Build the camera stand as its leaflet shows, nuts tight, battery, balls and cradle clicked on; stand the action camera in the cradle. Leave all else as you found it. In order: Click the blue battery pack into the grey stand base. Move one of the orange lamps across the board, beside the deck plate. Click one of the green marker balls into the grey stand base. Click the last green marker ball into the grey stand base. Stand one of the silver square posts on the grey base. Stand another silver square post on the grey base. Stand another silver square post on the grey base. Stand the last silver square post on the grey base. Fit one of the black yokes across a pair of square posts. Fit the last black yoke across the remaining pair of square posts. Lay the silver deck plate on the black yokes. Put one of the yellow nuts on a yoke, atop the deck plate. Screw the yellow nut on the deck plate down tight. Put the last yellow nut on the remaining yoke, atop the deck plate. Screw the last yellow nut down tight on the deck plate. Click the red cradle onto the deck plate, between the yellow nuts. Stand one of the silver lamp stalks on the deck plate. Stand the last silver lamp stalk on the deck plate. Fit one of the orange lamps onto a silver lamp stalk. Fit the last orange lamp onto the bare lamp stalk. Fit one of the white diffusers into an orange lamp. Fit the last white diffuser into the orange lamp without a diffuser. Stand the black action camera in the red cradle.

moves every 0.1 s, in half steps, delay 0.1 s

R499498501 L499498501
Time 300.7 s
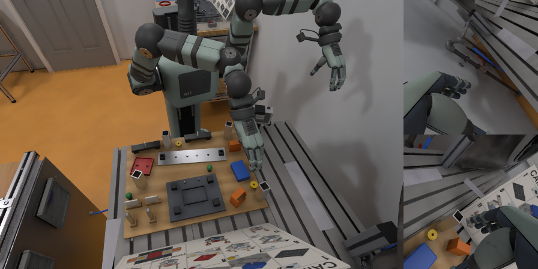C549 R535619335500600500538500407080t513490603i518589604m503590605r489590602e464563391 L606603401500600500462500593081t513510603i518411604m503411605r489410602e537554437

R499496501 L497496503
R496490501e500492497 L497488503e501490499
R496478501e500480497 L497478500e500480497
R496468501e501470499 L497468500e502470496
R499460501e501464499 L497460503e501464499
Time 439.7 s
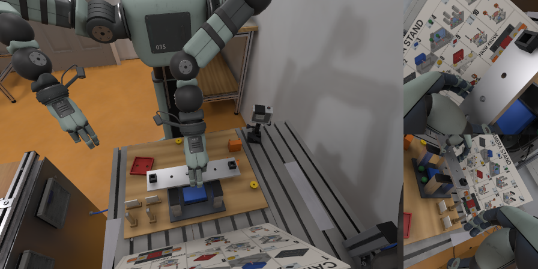C549 R424602335499600500567501426044t512511605i520568606m506568605r492534555e358533397 L496622317500600499478501598052t513491605i520426606m505426606r491464547e528533383

hold
hold
hold
L501500504500500498500
L499506504501498496500
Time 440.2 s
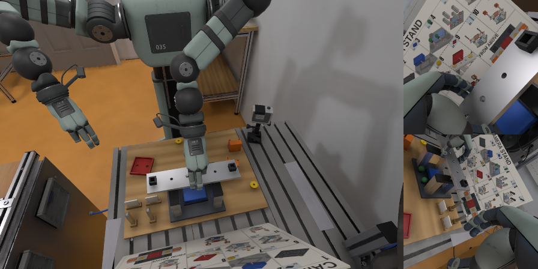C549 R424602335499600500567501426044t512511605i520568606m506568605r492534555e358533397 L496622317501600499478501598052t513491605i520426606m505426606r491464547e528533383

L497508503501498496500
L500508502
L502506502
L503506503
L502506502
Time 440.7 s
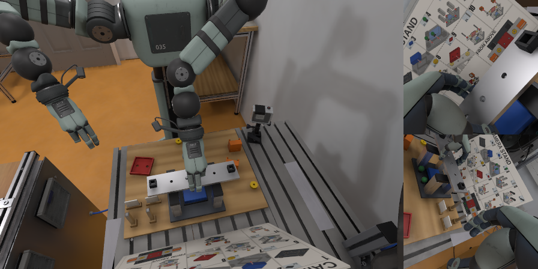C549 R424602335499600500567501426044t512511605i520568606m506568605r492534555e358533397 L495625317502600499478501597052t513491605i520426606m505426606r491464547e526535382

L502508502
L502506502
L502506502
L502506502
L501508504
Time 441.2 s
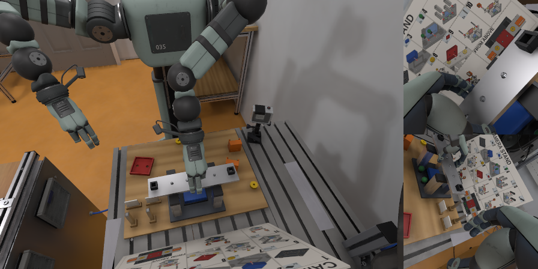C549 R424602335499600500567501426044t512511605i520568606m506568605r492534555e358533397 L495628317502600499478501597052t513491605i520426606m505426606r491464547e525537381

L501508504
L502506502
L502506502
L502498502
hold
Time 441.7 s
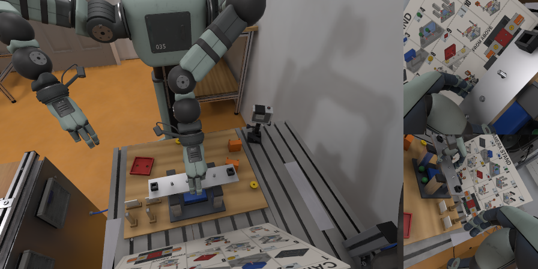C549 R424602335499600500567500426044t512511605i520568606m506568605r492534555e358533397 L495629317502600499478502597052t513491605i520426606m505426606r491464547e525538381

hold
hold
hold
hold
Lt502472494
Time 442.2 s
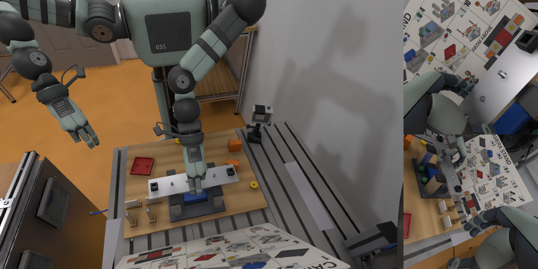C549 R424602335499600500567501426044t512511605i520568606m506568605r492534555e358533397 L495629317502600499478502597052t513491605i520426606m505426606r491464547e525538381

Lt500486498i500507500m500507499
Lt500501500i500499500m500500501
Lm500499500
Li500499500
Lt501500500i500499500m500499500
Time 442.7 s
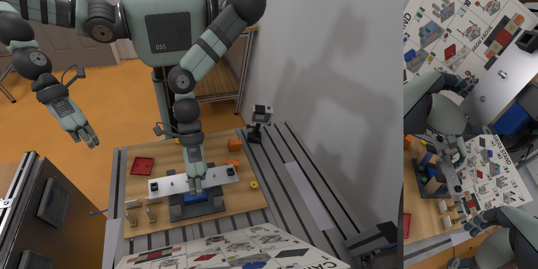C549 R424602335499600500567501426044t512511605i520568606m506568605r492534555e358533397 L495629317502600499478502597056t513493605i520425606m505425606r491464547e525538381

Lt500501500i500499500m500499500
Lt500505500i500495500m500495500r500500501
L502500502t500508500i500494500m500494500r500501504
Lt500506500m500496500
Lt500504500r500501504
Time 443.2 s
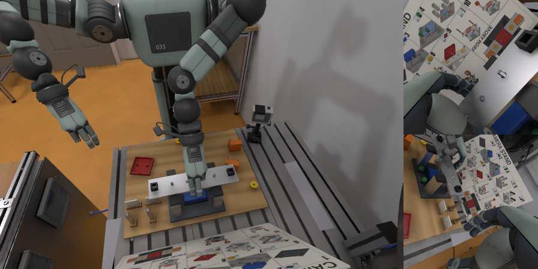C549 R424602335499600500567501426044t512511605i520568606m506568605r492534555e358533397 L495629317502600499478501597069t513500605i521418606m505419606r491464550e525538381

L503484503r500501504
L507462506i499501500m500501500
L533450509500498500500i499502500r501501503
L568450515500494500500t500501500i500501500m500499500
L594464520500492500500t500497500i500502500m500502500
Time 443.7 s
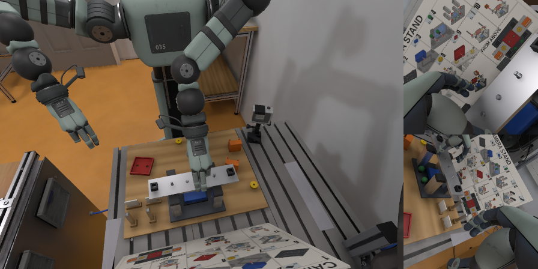C549 R424602335499600500567500426044t512511605i520568606m506568605r492534555e358533397 L503620319503600499476502597070t513502605i520420606m505419606r492466555e532531384

L606480523500490502500t500494500i500505500m500506500
L609492524502490502500t500490500i500508500m500509500
L609500524502488502500t500490500i500510500m500511500
L606512523500488502500t500490500i500511500m500511500e574510528
L600530522500490500500t500499500i500500499m500501499e569524523
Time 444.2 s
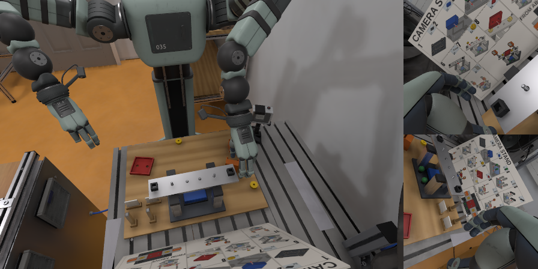C549 R424602335499600500567501426044t512511605i520568606m506568605r492534555e358533397 L532619325501600500466501594047t513490605i520431606m505431606r492466555e553528393

L580556517502492500500t500489498i500505499m500506498r500500499
L555582512t499500500i500502500m500503500r499500500
L527596506500498502500t500497500i500505500m500504500
L510594502t500493499i500505500m500504500
L500576502t501480496i499510499m500509498r500500498
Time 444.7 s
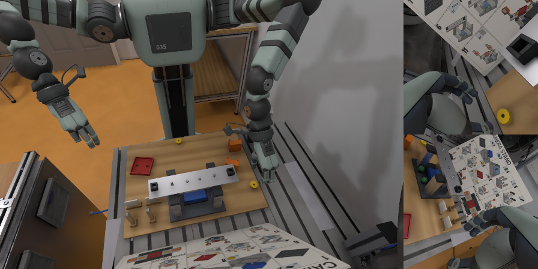C549 R424602335499600500567501426044t512511605i520568606m506568605r492534555e358533397 L545641327500600501462499592036t513485605i520436605m505436605r491466555e560541391

L497552503t500497500i500501500m500501500r501500500
L499526504t500507501i500497501m500497501
L502508502
Li500498500r500500501
Lm500499500
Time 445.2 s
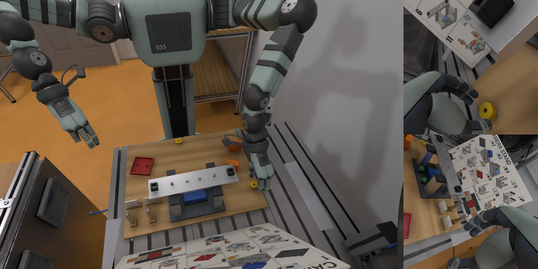C549 R424602335499600500567500426044t512511605i520568606m506568605r492534555e358533397 L545648328500600500462500593036t513484604i520436606m505436606r492466555e559546388

hold
L500506502
L498518500500498500500t500499500m500501500
L498524500t500495500i500504500m500504500
L498522502t500492500i500507500m500508500
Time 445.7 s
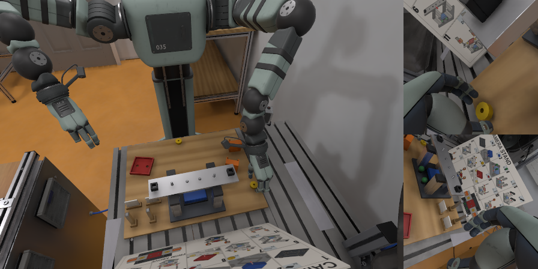C549 R424602335499600500567501426044t512511605i520568606m506568605r492534555e358533397 L544652327500600501461500592035t513484605i520437605m505437605r492466555e558549387

L502514502t500490500i500510500m500510500
Lt500496500i500505500m500506500
Lt500496500i500505500m500505500
Lt500499499i500501500m500502499
Lt500494498i500502499m500503498r500500499
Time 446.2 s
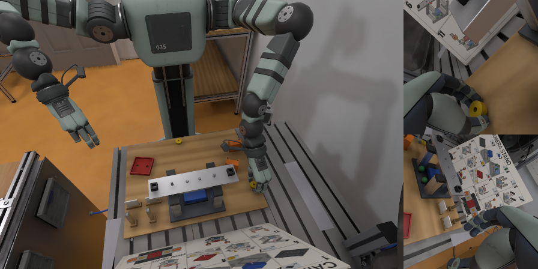C549 R424602335499600500567501426044t512511605i520568606m506568605r492534555e358533397 L544654327500600500461500592019t513478605i520445606m505446606r492466555e558550387

L500490502t501489497i499504499m500504498r500500497
L500472502t501488497m500505498
L502446502i499505499m500506498
L501420504t500489497i499506498r500500498e512452521
L499400504500498500500r500500498e509440526
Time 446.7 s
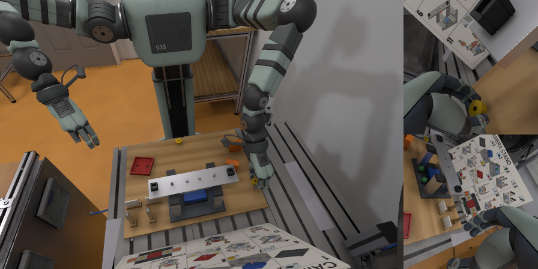C549 R424602335499600500567501426044t512511605i520568606m506568605r492534555e358533397 L544643327500600500461500592017t513476604i519446605m505446605r492466552e560542390

L495390503500496500500r500500498e498436526
L474398498500488500500
L442414492500478500500t501488497m500506498r500500498
L414442483500470498500
L396472480500466498500
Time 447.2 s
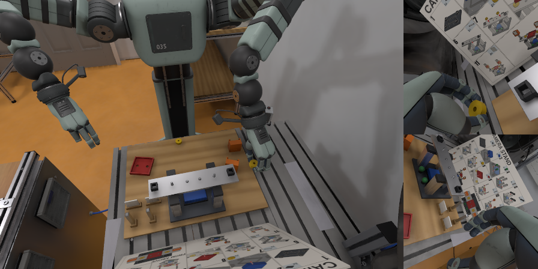C549 R424602335499600500567501426044t512511605i520568606m506568605r492534555e358533397 L533618325500600500448500585017t513476604i519446605m505446605r492466549e548528390

L394494481500470500500r500499498
L405506484500476500500
L433512490500484500500
L462516496500492500500
L486514499r499499499
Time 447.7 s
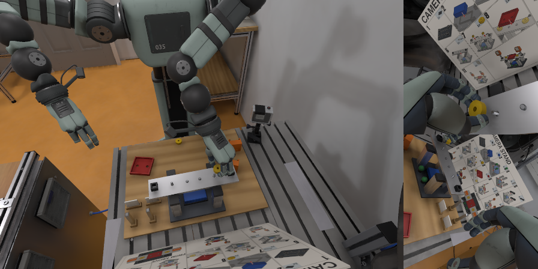C549 R424602335499600500567501426044t512511605i520568606m506568605r492534555e358533397 L510620320501600501432500573017t513476604i519446605m505446605r492465548e524534382

hold
L502500502
hold
hold
L502502502499500504500
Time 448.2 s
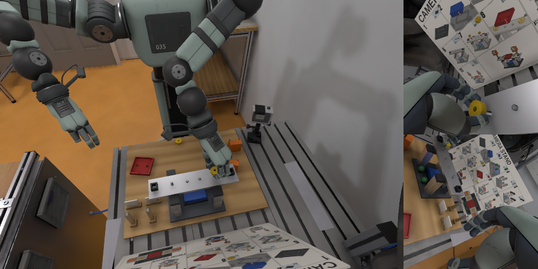C549 R424602335499600500567501426044t512511605i520568606m506568605r492534555e358533397 L510621320501600500432500573017t513476604i519446605m505446605r491464547e523534382

L501506504499500506500
L501508504499500506500
L502508502
L502508502
L502506502
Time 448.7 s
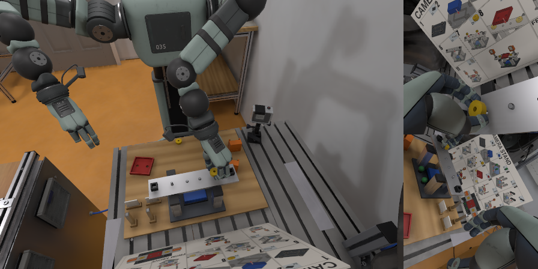C549 R424602335499600500567501426044t512511605i520568606m506568605r492534555e358533397 L510623320497600500432498573017t513475604i519446605m505446605r491464547e525535382

L502508502
L502508502
L502508502
L502506502
L501506504
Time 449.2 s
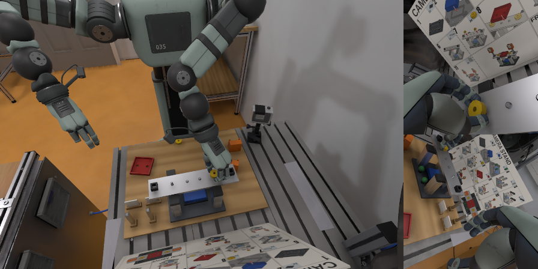C549 R424602335499600500567500426044t512511605i520568606m506568605r492534555e358533397 L510625320497600499432499573017t513476604i519446605m505446605r491464547e525536381

L502498502
L502498502
hold
hold
hold
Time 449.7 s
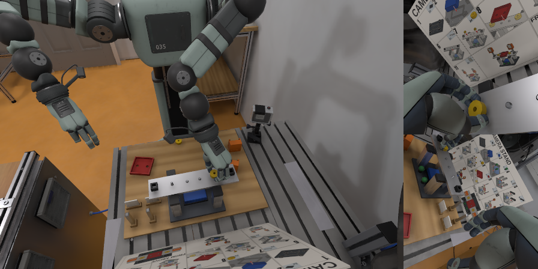C549 R424602335499600500567501426044t512511605i520568606m506568605r492534555e358533397 L510625320497600500432498573017t513476604i519446605m505446605r491464547e525536381

hold
L502500502499548496500t502487496i500507499m499507498
L501500504499596494500t502486495i500507498
L505498507501614496500t502485495
L505500505500614500500
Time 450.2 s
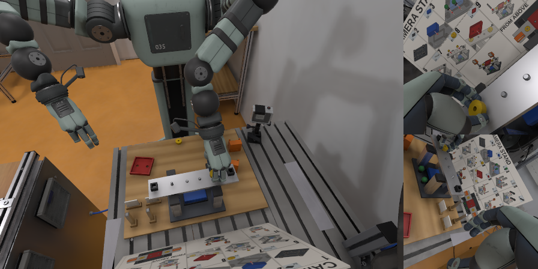C549 R424602335499600500567500426044t512511605i520568606m506568605r492534555e358533397 L510625320501600501482499598016t515475604i521446605m504446605r491464547e539531385

L501498504500614502500
L499498504500616500500t499487496
L500496502500616500500
L502496502502616502500
L502496502502614502500
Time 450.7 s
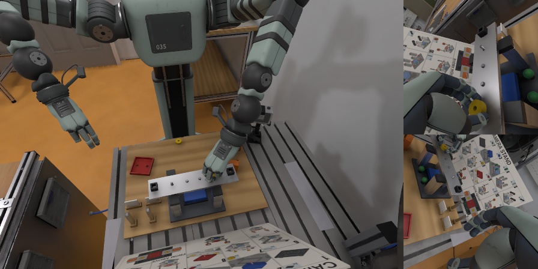C549 R424602335499600500567501426044t512511605i520568606m506568605r492534555e358533397 L510625321500600500584499554016t515475604i521446605m504447605r491464547e552535389

L500496502500612502500
L500494502500610502500
L499494504500604500500t498489497i499506499m501506498
L501496504500566500500t499496499i499502499m500502499
Lt500501500i500499500m499500500
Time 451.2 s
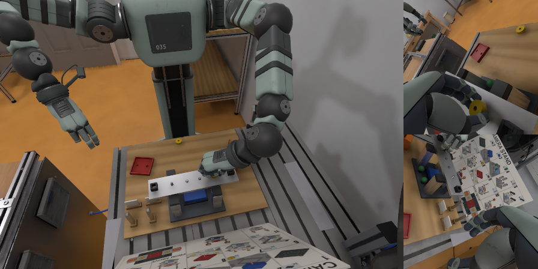C549 R424602334499600500567501426044t512511605i520568606m506568605r492534555e358533397 L510625320500600499597500475017t515476604i520446605m505446606r491464547e541551380

L501496506500498500500m499499500
L501498506500488500500i500499500m500499500
L503498505500452498500t500500499i500499500m500499500
L502500502500408500500t500502500i500497500m500497500
L501500504500388500500t500503500i500497500m500496500
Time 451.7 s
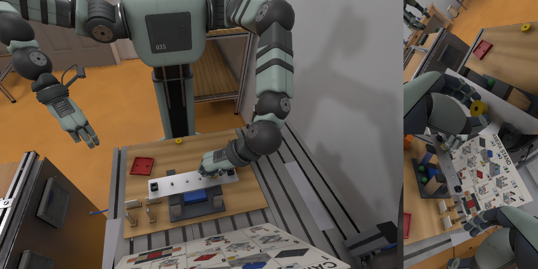C549 R424602334499600500567501426044t512511605i520568606m506568605r492534555e358533397 L510625320500600500599500511021t514478604i521444605m504444606r491464547e547542383

L503500507500384500500t501503500m500497500
L501500504498382500500t500501500
L502500500498382500500t499501500m501499500r500501504
L502500500498384500500
L500500500498384500500t498501500i499499500r500501504e438486483
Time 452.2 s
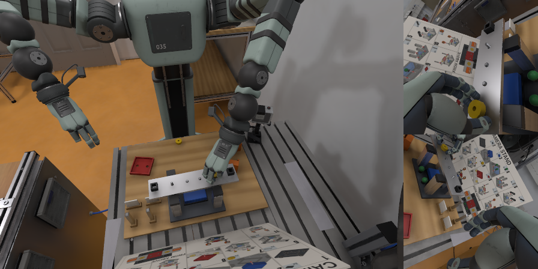C549 R424602335499600500567501426044t512511605i520568606m506568605r492534555e358533397 L510625321500600501534499594027t514480604i521441605m505441606r491465549e548530389

L500498500498382498500r501501505
L500498500498382498500t499499500i499501500m501502499r501501505
L498498500498382500500t499496500i500505500m500505499
L498498502498386500500r500500502
L497500503500424500500t500496500i500504500m500503500
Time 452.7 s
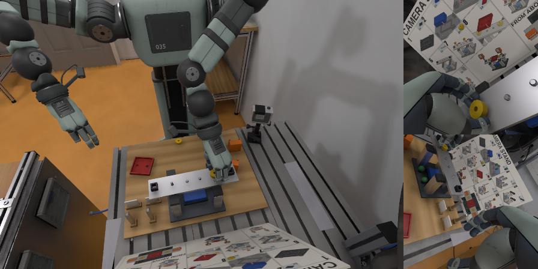C549 R424602335499600500567501426044t512511605i520568606m506568605r492534555e358533397 L510624320500600500433500574021t512478604i520444605m505445605r492466555e522534382

L499500504500470500500t500498500i500501500
L501500504t501493499i499503499m500503499r500500498
Lt502488497i499505499m500506498
L499500504500506500500t502486496i499507498m500507497r500500497
L502502500500546500500t502482494i499509497m500509496
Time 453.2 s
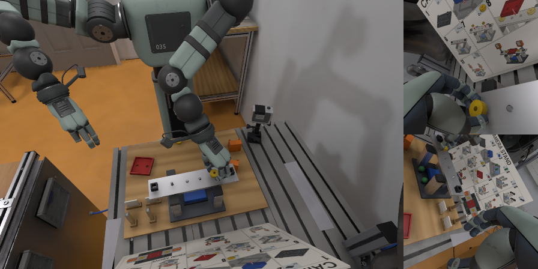C549 R424602335499600500567501426044t512511605i520568606m506568605r492534555e358533397 L510625320500600500425500566017t513475604i520445605m505446605r492466553e518536381

L504502501502592500500t502484494i499510497r500500498e590466518
L505502503502614500500t502481493i499511497m499510497r500500498
L503502503502618500500r500500498
L502502502502620502500t501481493r500500498
L500502502502620502500t500483494i498510497m500508497r500500498
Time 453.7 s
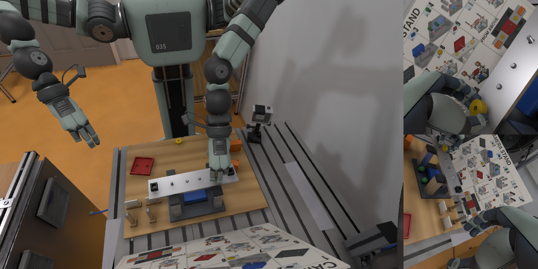C549 R424602335499600500567501426044t512511605i520568606m506568605r492534555e358533397 L510625320500600501514499599015t514475604i520446605m504448605r492466550e544529388

L499500504500620502500t500486496i499508498m501506498r500500498
L501500504500620502500t499489497i499506498m501504498r500499498
L502500502500620502500t499492498i499505499m500503499
L502498502502618502500t499494498i499504499m500503499
L500498502502616500500t500495499i500503500m500502500r500499499
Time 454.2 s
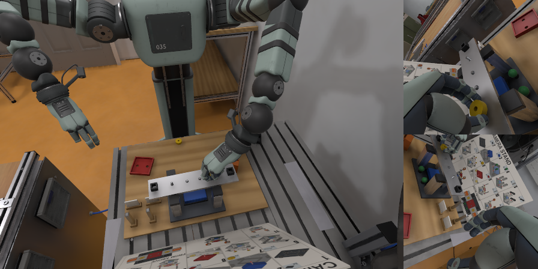C549 R424602335499600500567501426044t512511605i520568606m506568605r492534555e358533397 L510625320500600500595500530017t512476604i520446605m505447605r492465548e549539385

L500498502500612500500t500496499i500503499r500499500
L499496504500574502500t500498500i500501500m500501500
Lt500499500i499500500m500500499r500501500
L501498506500500500500t499500500i500499500m500499500r500501500
L503498507500492500500i500499500m500498500
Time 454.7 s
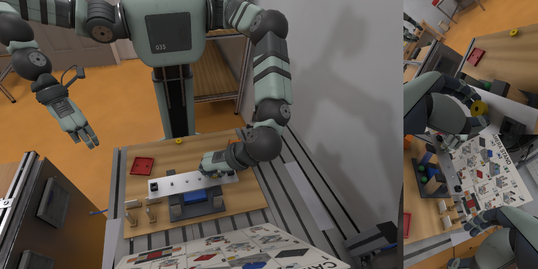C549 R424602335499600500567501426044t512511605i520568606m506568605r492534555e358533397 L510625321500600500597500477020t513478605i520445606m505446605r492465548e541551379

L501500504500456498500t499500500i500498500
L502500502500412498500t500502500i500497500m500497500
L503500505500388500500t500504500i500496500m500496500
L503500505498384500500t501503499m500497500
L502500502498384500500t501501500m500498500r500500502e518454529
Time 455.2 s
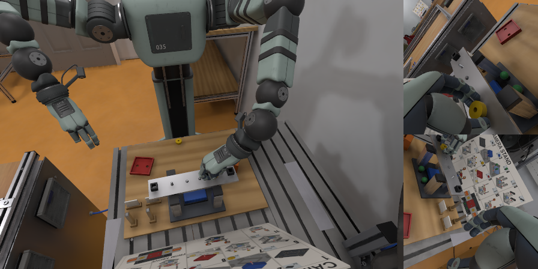C549 R424602335499600500567501426044t512511605i520568606m506568605r492534555e358533397 L510625321500600501585499552027t512481604i520441606m505442605r492465548e549535387

L502500502498384500500m500499500r500501505
L502500500498384498500m500499500
L500498500498384498500r500501505
L500498500498384500500e417496476
L498498500498384500500t500498500i500502500m500501500r500500503
